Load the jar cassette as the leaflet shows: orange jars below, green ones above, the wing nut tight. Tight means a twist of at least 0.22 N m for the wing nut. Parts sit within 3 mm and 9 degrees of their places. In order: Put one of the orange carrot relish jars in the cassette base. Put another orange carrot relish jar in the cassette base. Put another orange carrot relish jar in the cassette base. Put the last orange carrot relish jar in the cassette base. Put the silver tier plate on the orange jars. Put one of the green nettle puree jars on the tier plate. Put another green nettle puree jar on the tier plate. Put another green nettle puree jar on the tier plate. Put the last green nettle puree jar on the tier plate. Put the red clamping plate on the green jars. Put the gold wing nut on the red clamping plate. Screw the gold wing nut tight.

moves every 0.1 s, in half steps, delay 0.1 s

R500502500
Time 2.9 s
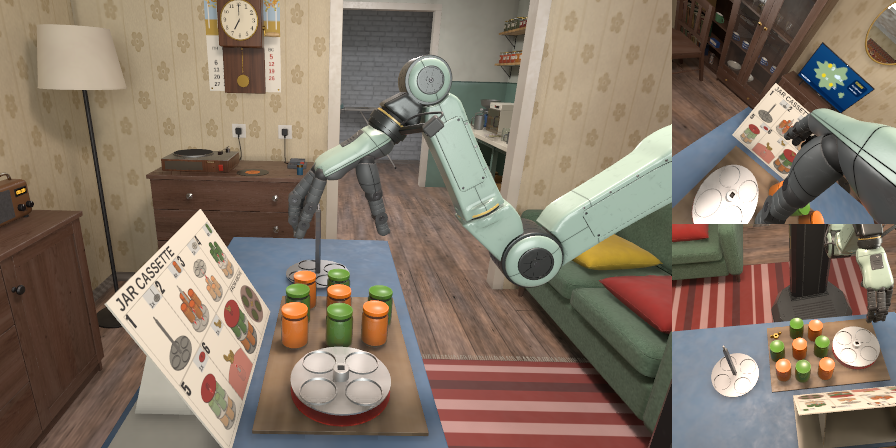C520 R502561414500600500401500490115t519487648i527625649m505626650r484626645e582575421

hold
Ri501500500m501500500r500488501
Ri502500500m502500500r500451492
Ri503500500m502500500r502430465
Rm502500500r503440438
Rr504472445
hold
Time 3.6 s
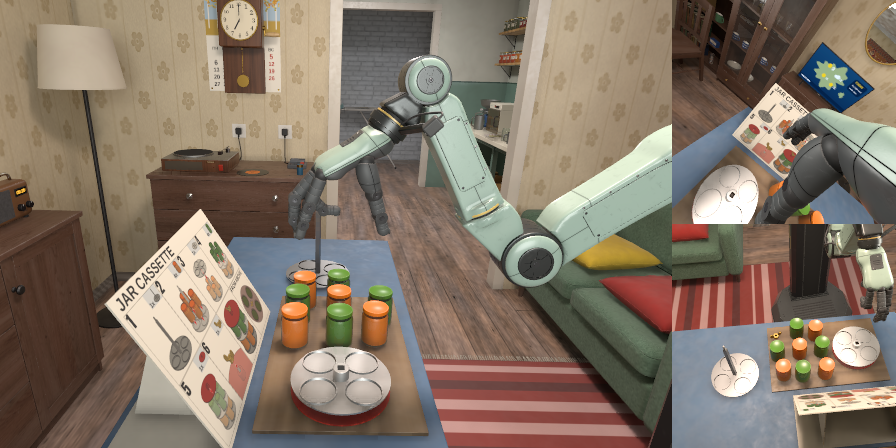C520 R502561414500600500401500490115t519487647i530625649m507626650r485554611e582575421

Rr500500491
Rr500500497
R500496500
R500484500e494476500
R500470500e497460500
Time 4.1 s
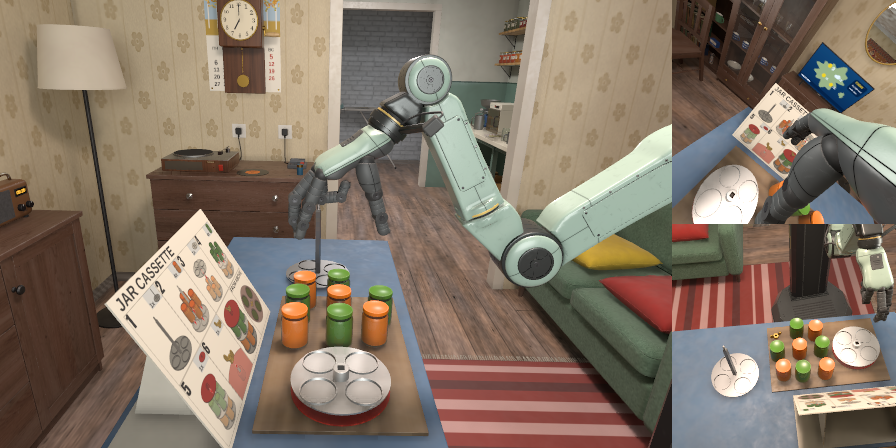C520 R502561414500600500401500490115t519487647i530625649m508626650r487548580e582574421

R500466500e497456500
R503476500e497468500
hold
hold
hold
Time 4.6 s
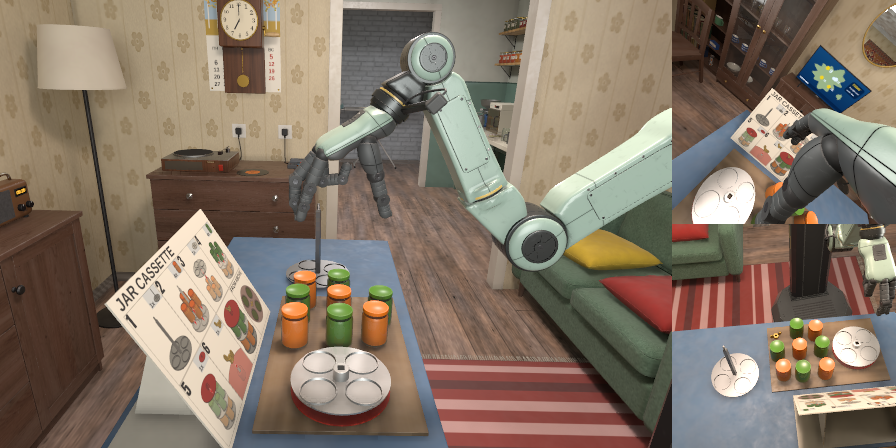C520 R502553414500600500401500490115t519487647i530625649m508626650r487548580e582567421

hold
R500500500
B501500499
B509500495
B522500489
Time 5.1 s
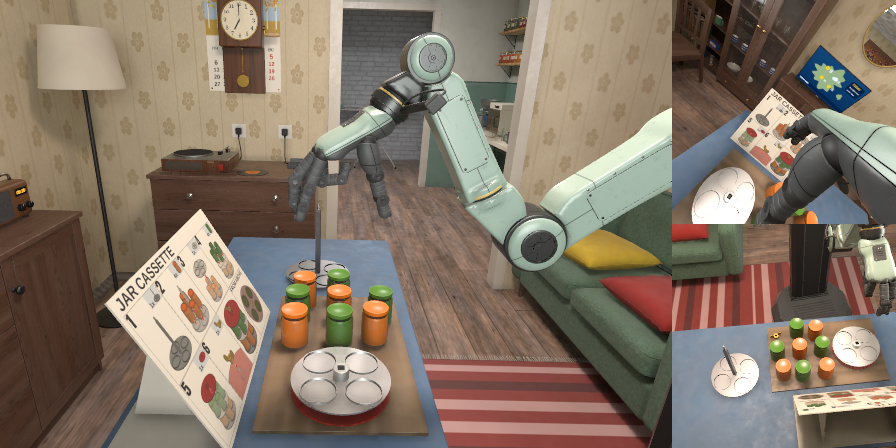C520 R502553414500600500401500490115t519487647i530625649m508626650r487548580e582567421

B535499482
B544499477
R491508503 B547499477
B545499478
B539499480
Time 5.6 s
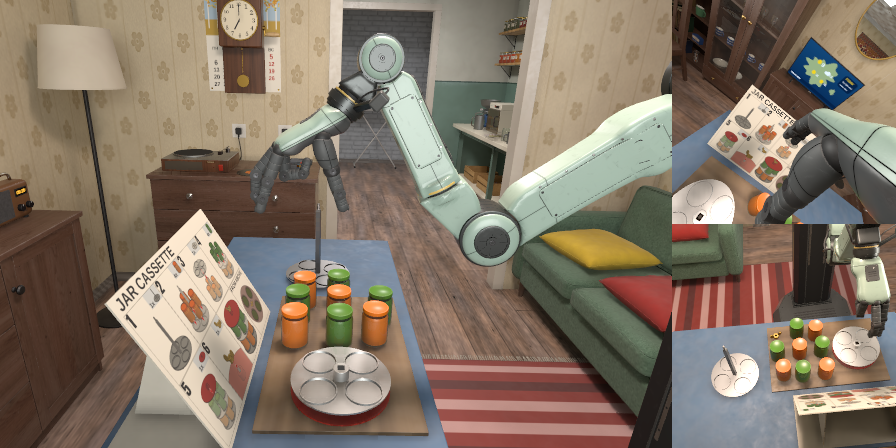C520 R482554425500600500400500497115t519487647i530625649m508626650r487548580e563567426

B527500486
R504500499 B513500494
hold
R509496497
hold
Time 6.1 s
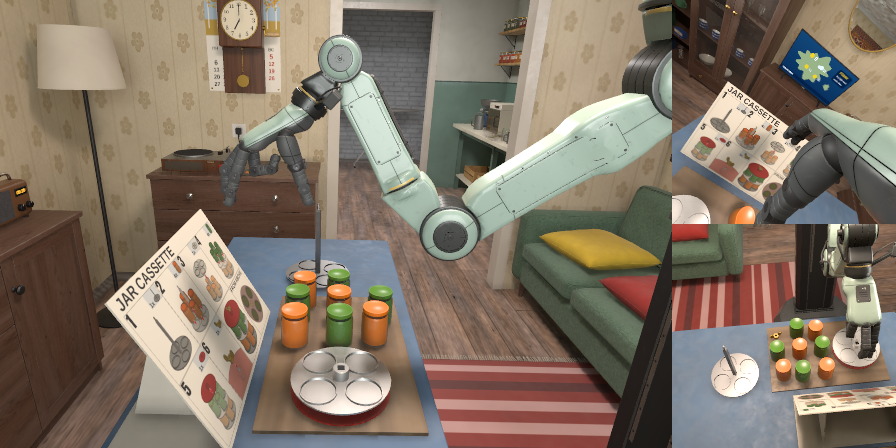C520 R470554433500600500400500501115t519487647i530625649m508626650r487548580e551567431

hold
hold
hold
hold
R510516519t500501500i500497501m500499500
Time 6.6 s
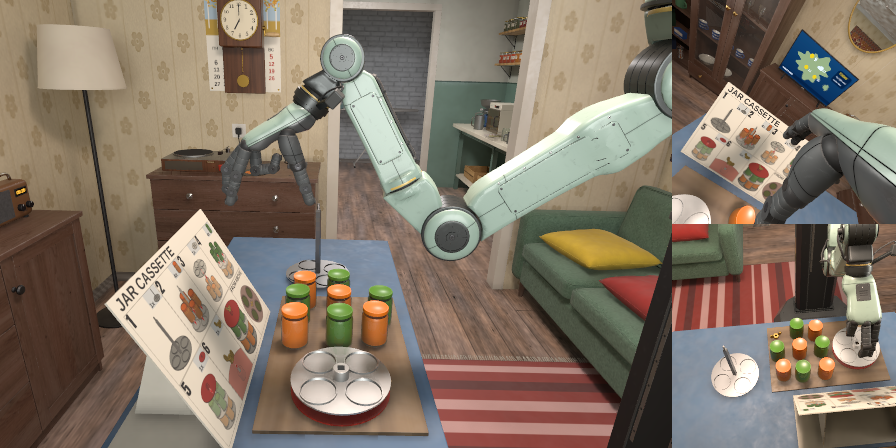C520 R471554433500600500400500501115t519487647i530625649m508626650r487548580e551567431

R514534540t500504501i500493501m500496500
R519548554503496500500t500507501i500490501m500492500
R527554563508490500500t500510501i500489500m500490500
R534560564513484502500t500511500i500490499m500489500
R540562561516480502500t500511500i500490500m500489500
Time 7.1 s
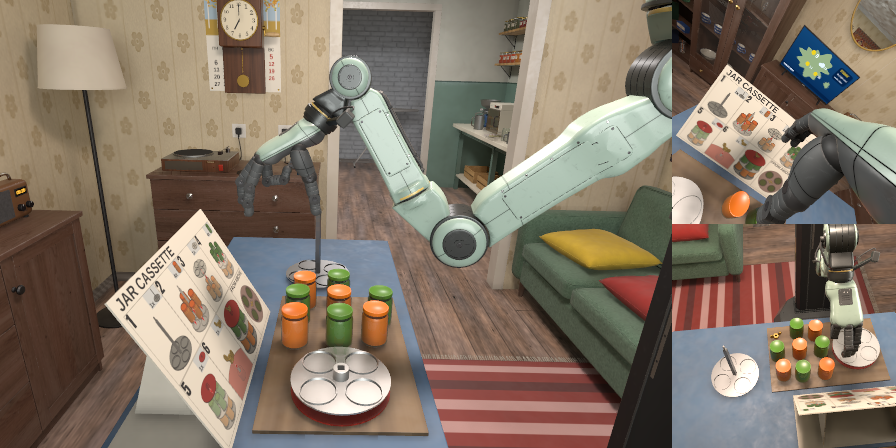C520 R476564446500600504400500496099t520496649i530612650m508616650r487548580e561576437

R542564560518478502500t500510500i500490500m500489500
R544566560518476502500t500510500i500495500m500489500
R547568557520474503500t500505500i500496500m500495500
R550570552521474505500t500504500i500497500m500495500
R554570545520476506500t500504500
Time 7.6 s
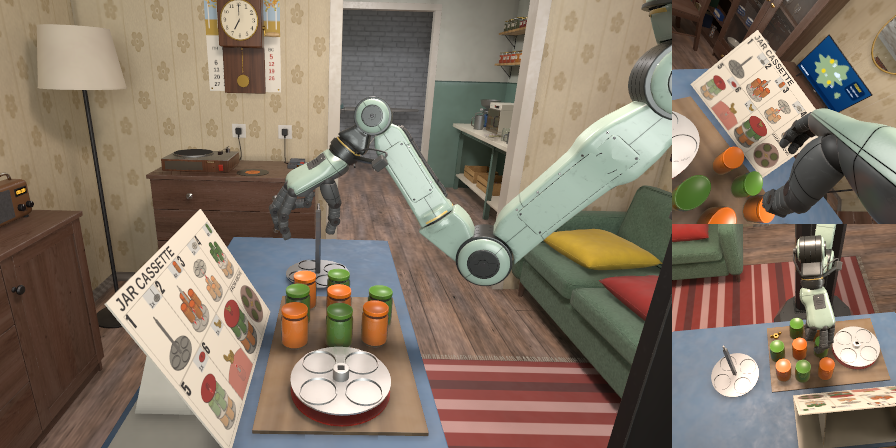C520 R487580461495598519403500475073t520510649i530602650m508602650r487548580e575586441

R559572538518476507500t500506500i500498500m500497500r500500499
R559578521517478506500t499500500r499500500
R554582504517480506500t500501500
R535578493514482506500t500499500r500500501
R520568489510486504500
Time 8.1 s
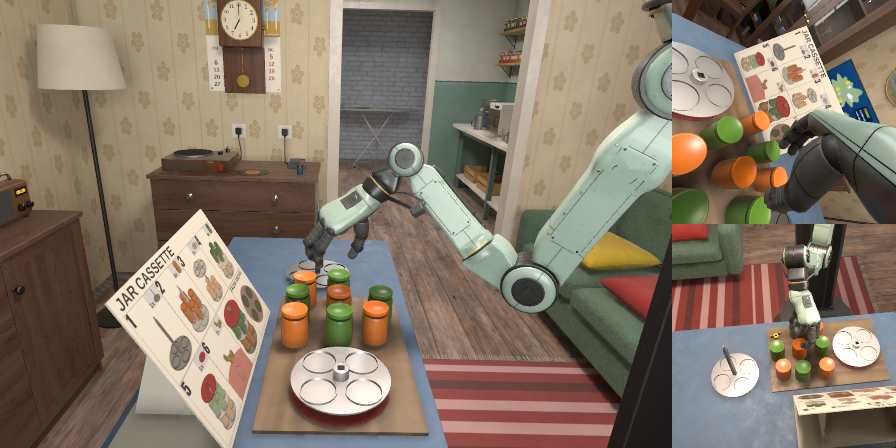C520 R502600470482593534411500454067t519513649i530599650m508599650r486548579e598598436

R507542493
hold
hold
hold
R499530499
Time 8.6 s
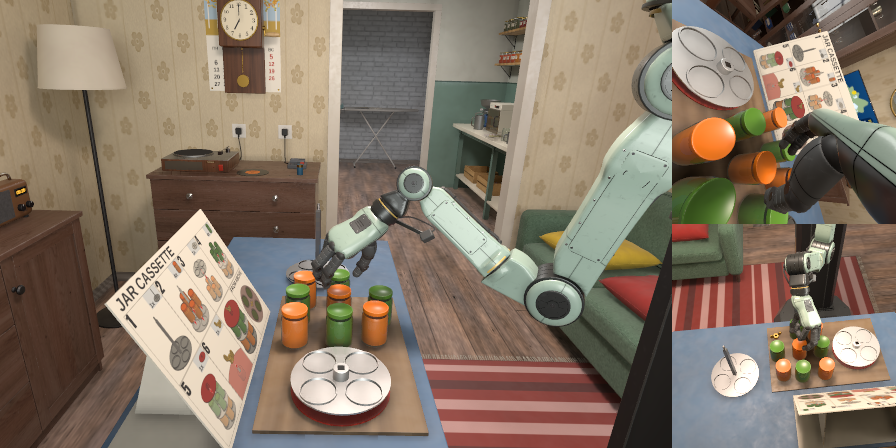C520 R504609468478591536414500449066t519513649i530599650m508599650r487548580e606601433

R497556500
R497560500
R500548500t500502500i501499500m500498500
R500530500t500505500i501495500m500495500
R500514500i500495500
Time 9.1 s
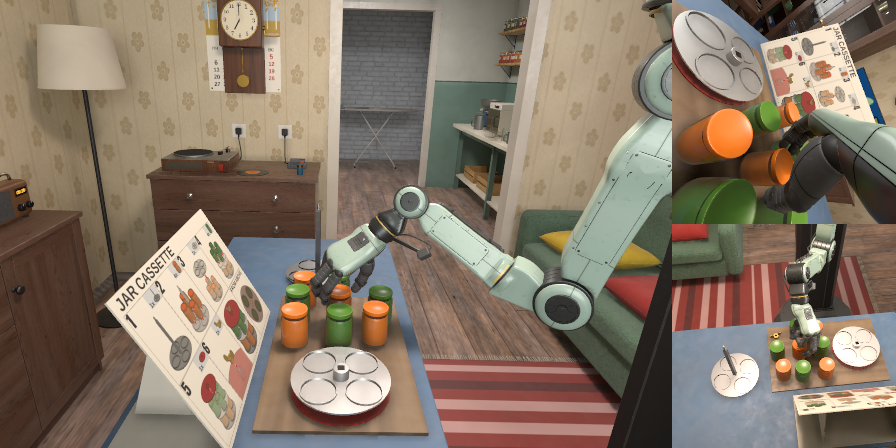C520 R504621468479591536414500449065t520514649i531598650m508598650r487548580e610602430

Rt500504500i500495500m500495500
Rt500504500i500495500m500495500
R500502500t500504500i500495500m500495500
Rt500504500i499500500m500495500
Rt500499500i500501500m500495500
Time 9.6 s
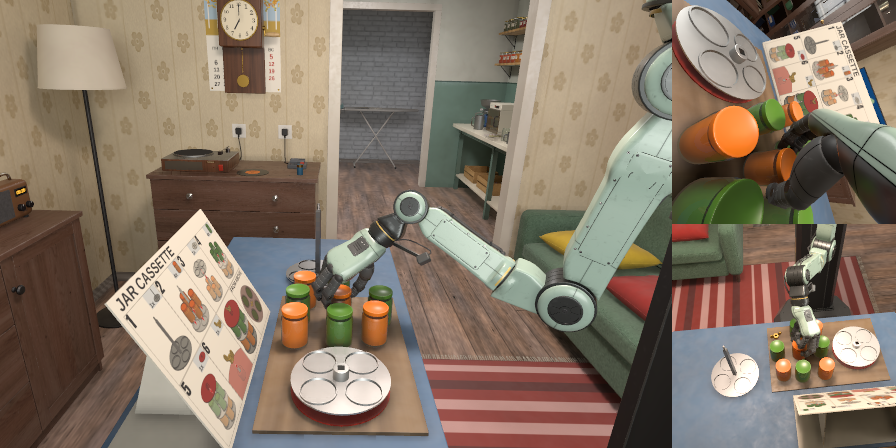C520 R504622468478591536414500449052t520520649i531592650m508590650r487548580e610602430

Rt501511498i499493499m500495498r500500498
Rt502525495i499486498m500489496r500500496
Rt503535491i498481496m500485494
R500504500m500485495r500500496
Rt503534491i498481496m500483495r500500497
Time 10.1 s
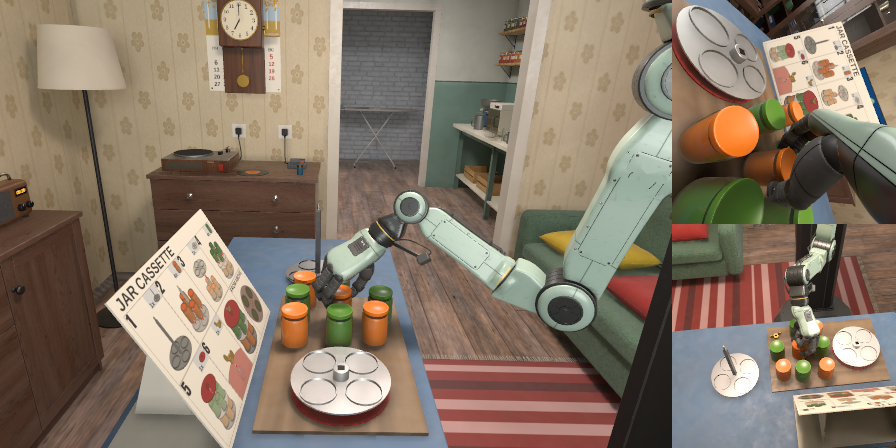C520 R504622468478591536414500449048t520522648i531591650m508588649r487549576e610602430

Rr500500497
Rt503534491r500501497
hold
Rr500501497
R500490500
R500466500r500501497
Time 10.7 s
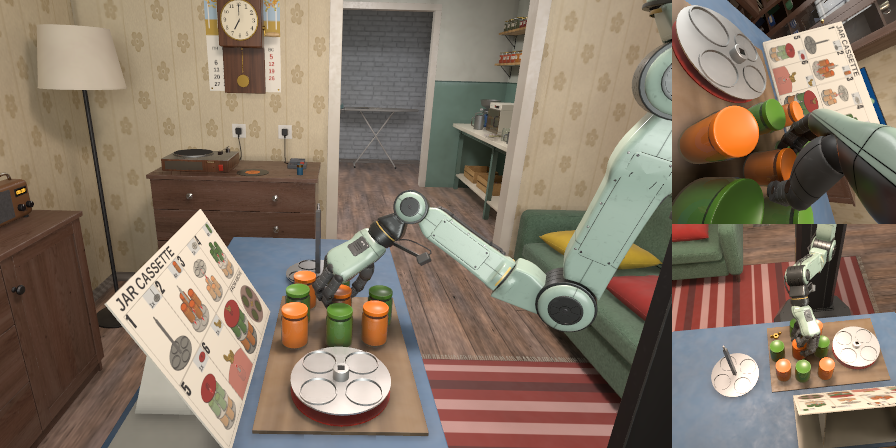C520 R504622468479591536414500449048t519522648i531591650m508588649r487550571e610602430

R497438503
R496414507
R490410521500502500500m499484495r500501499
R480422539500506500500
R471438559499512499500
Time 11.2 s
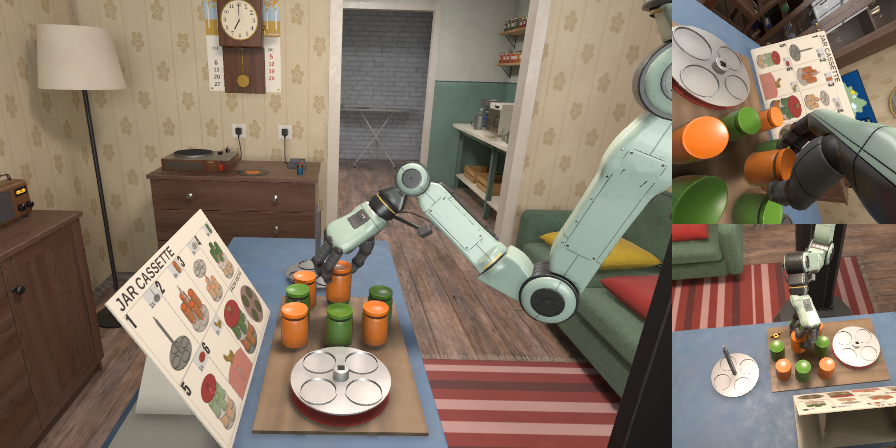C520 R502603472478590537414500450048t520522649i531591650m508587649r487551568e599598437

R464456574499520499500
R459476581500526500500
R458492586501530501500
R459508587501532501500
R459520587501532501500
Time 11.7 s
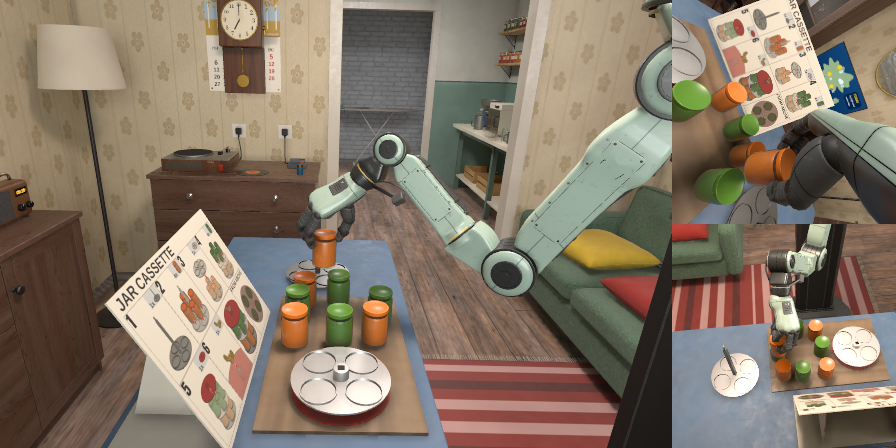C520 R493595491487591539406500467048t520522649i531591650m507587649r487551568e588592446

R459532584501530501500
R459540581504528501500
R463546577504524501500
R465550570503516503500
R469550560503508503500
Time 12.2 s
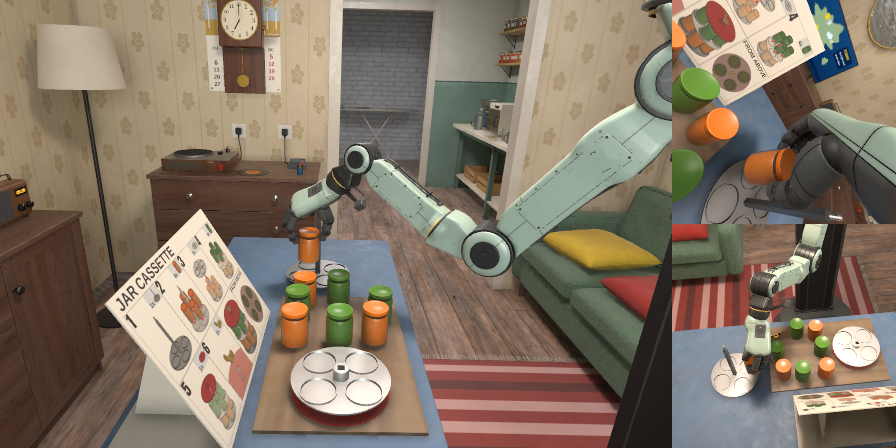C520 R483604514499591541400501494048t520522649i531591650m507587649r487551568e579585453

R475548552
R484536535
R493518513501500501500
hold
R500500497
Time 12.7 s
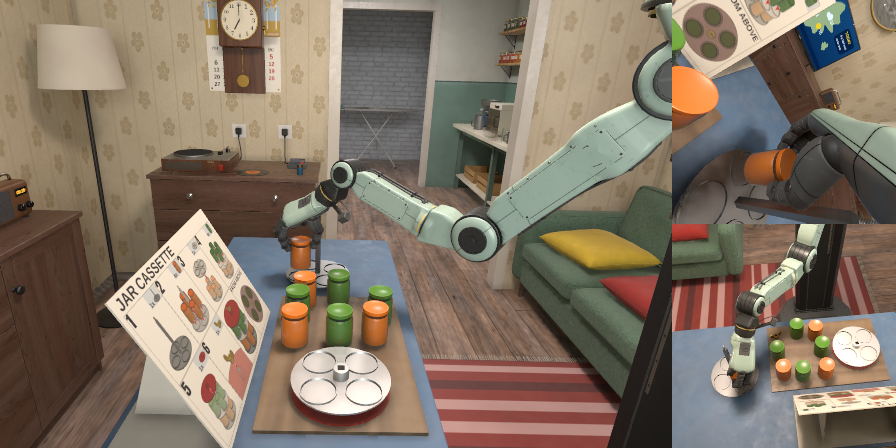C520 R477614526500591542400501498048t520522649i531591650m507587649r487551568e576580458

hold
R499512499501500501500
R499530496
R497538494
R499530496
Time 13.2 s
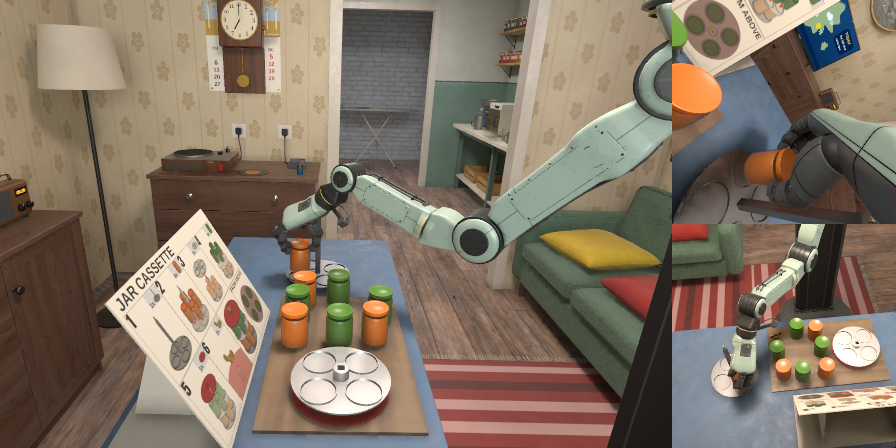C520 R477617525499591542400500498048t520522649i531591650m507587649r487551568e576581457

R499516499
R500506500
hold
hold
Rt501518497i499491499m500492498
Rt500501500i500500501m500499500
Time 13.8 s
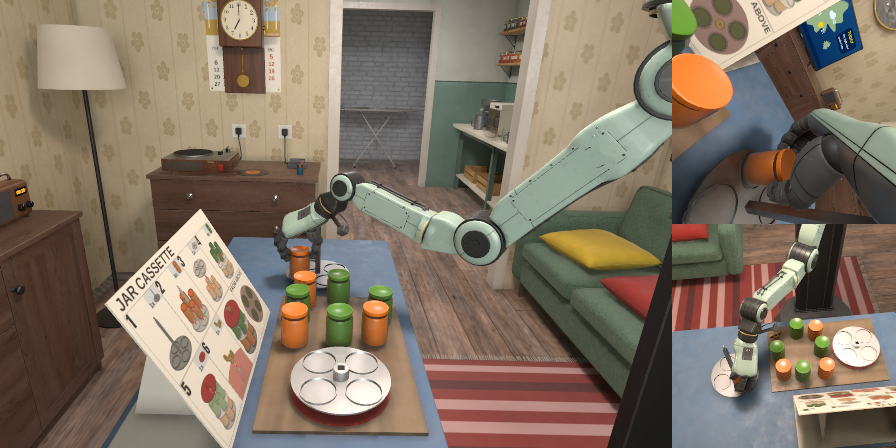C520 R477621525499590543400500498048t519522649i531591650m507588650r487551568e577582457

Rt500499500i500501500m500501500
hold
Rt501500500i500501500m500501500
Rt501500500i500501500
Rt501496500i500505500m500505500r500500501
R500500500t500492500i500507500m500510500r500498505
R500498500m501509500r500499506
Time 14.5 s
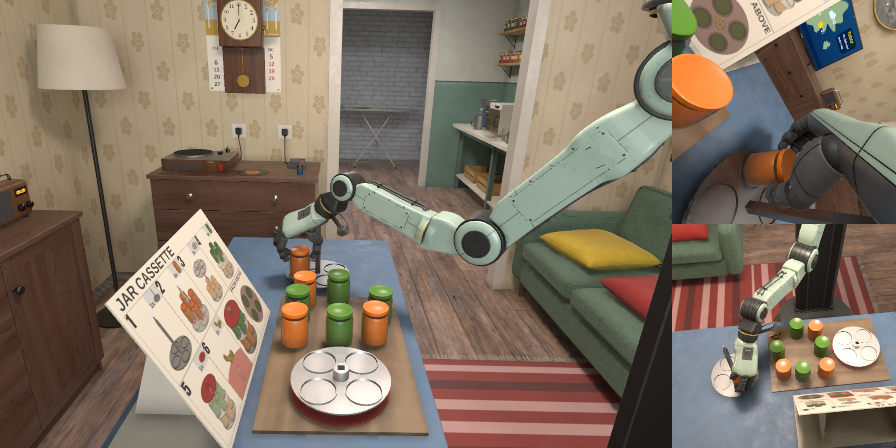C520 R477621525499591542400500498057t520518649i531596650m507592650r487551568e577582457

R500488500t500497500i500503500m501505500r500499506
R500468497i500499500m501501500r500499506
R499452484500498500500t500501500r500499505
R498444463500494500500t500501500r500499504
R498446441500488500500
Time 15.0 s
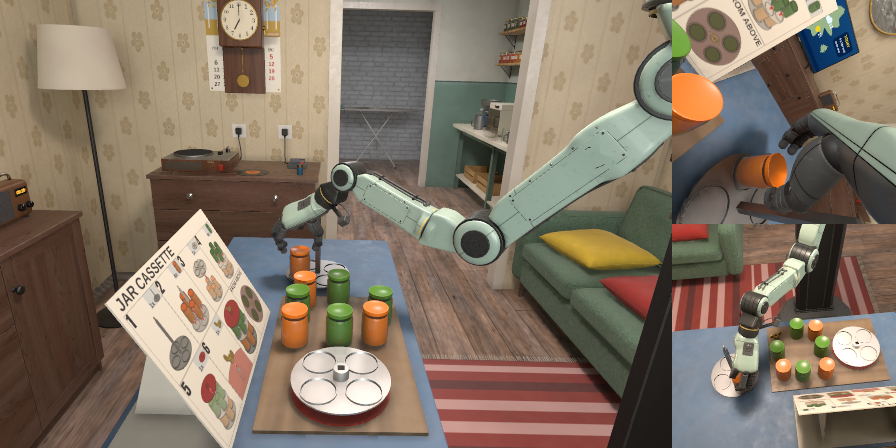C520 R476613522498590543400499497067t519513649i531599650m508599650r487549578e576582457

R501456421503482500500
R504470410503476500500
R507480404501472499500
R509488403501470499500
R509494403503468500500
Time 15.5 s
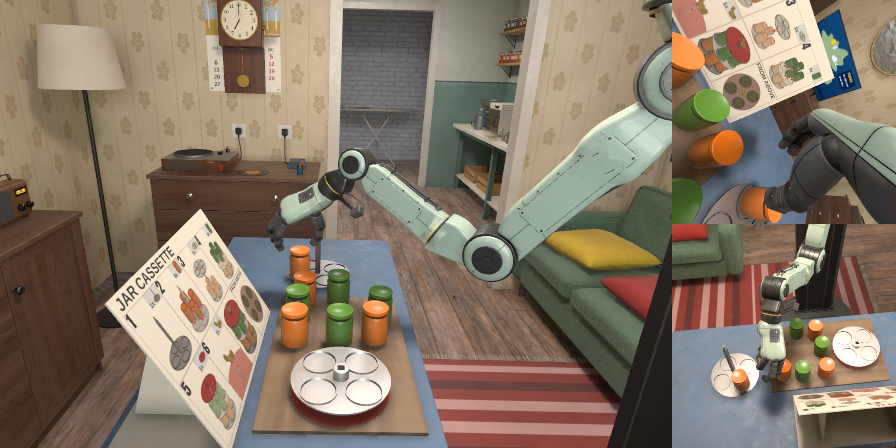C520 R477602499488589544403499476066t519513649i531599650m508599650r487549579e579586449

R507500401503466500500
R509504400503466500500
R510510401503468500500
R510514404501468499500
R510520404500470500500
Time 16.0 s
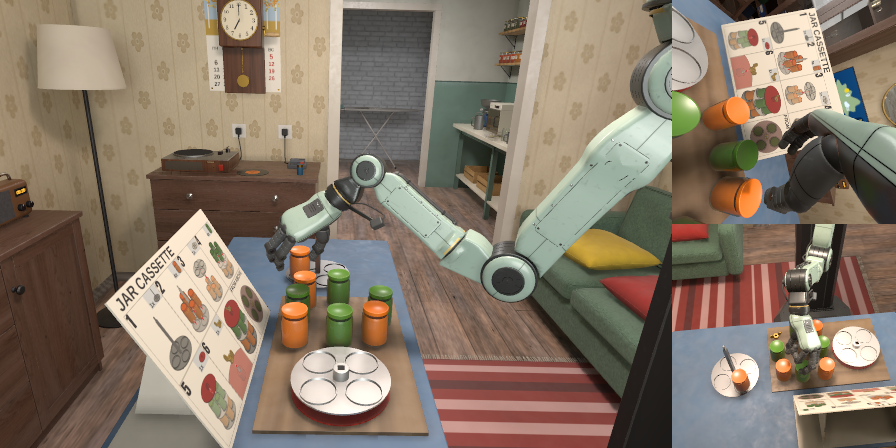C520 R479602472474587541415500448066t519513649i531599650m508599650r487549579e585592439

R510526404501472501500
R508530411501474501500
R507530427500478500500
R505526448500486500500
R502514476499494501500
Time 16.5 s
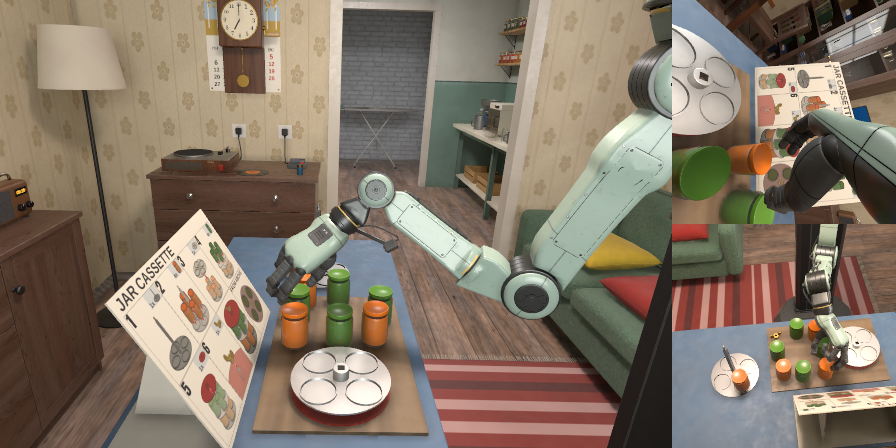C520 R481609448464586536430501429066t519513649i531599650m508599650r487549579e593597431

hold
hold
R500532503499500499500
R500560503
R499562501
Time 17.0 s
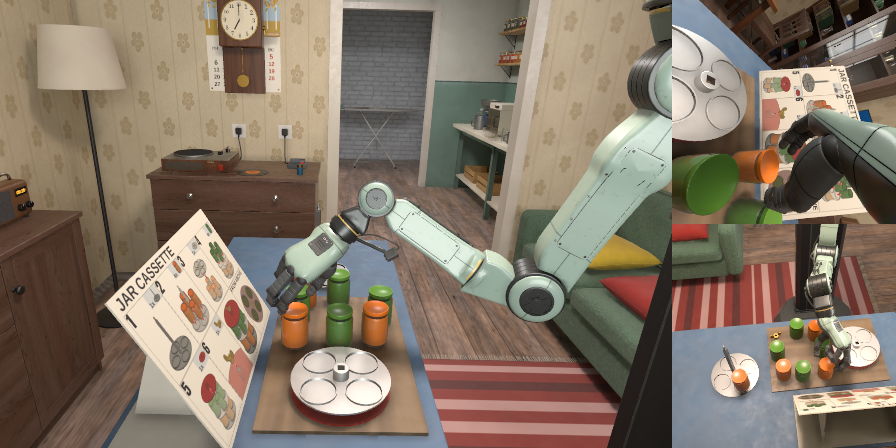C520 R481614447464587535430500428066t519513649i531599650m508599650r487549579e594597430

R499548501500500500500t500502500i500499500m500498500
R500530500t500505500i500495500m500495500
R501514499m500495500
Rt500504500i500495500m500495500
R500502500t500504500i500499500m500495500
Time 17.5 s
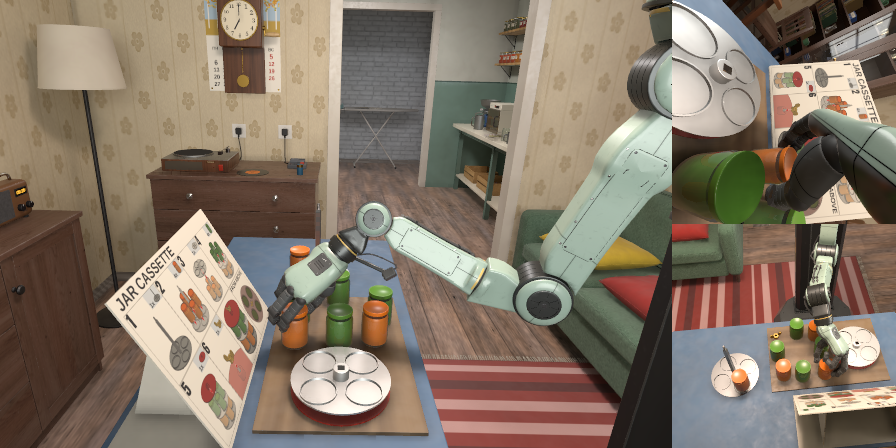C520 R481623447464587534430500428058t519517649i531595650m508595650r487549579e597599429

Rt500504500m500495500
Rt500504500m500495500
Rt500499500i500499500m500499500
Rt501511498i499492499m500494498r500500499
R500498500t502525495i499486498m499488496r500500496
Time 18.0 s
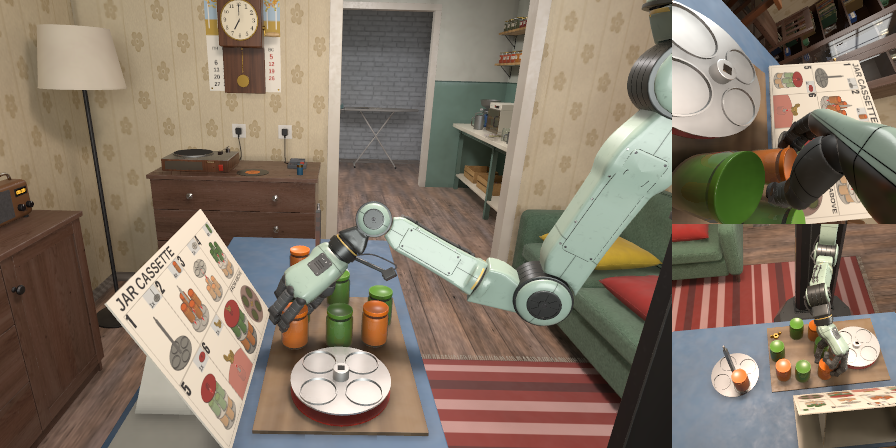C520 R480623447464587534430500428054t520520649i531594650m508592650r487549579e597599429

R500476500t502534491i499482496m499483494
R500448500r500500496
R501422504t502534491i498481496m500482495r500500497
R504410513r500500497
R509412536r500501497
